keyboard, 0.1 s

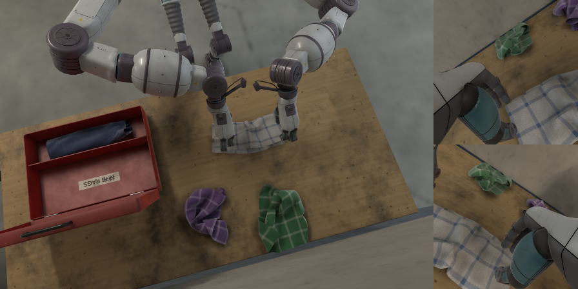R -9 1164 396, -1 100 3, 13 3 -99, 40, tips 21 28 153, 30 88 155, 6 88 154. L 204 1165 422, -1 100 3, -31 -3 95, 42, tips 21 -27 153, 30 -89 155, 6 -89 155. Base. Camera 2020, -3 96 29, 100 4 0

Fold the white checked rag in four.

R> d5 r5 L> x1
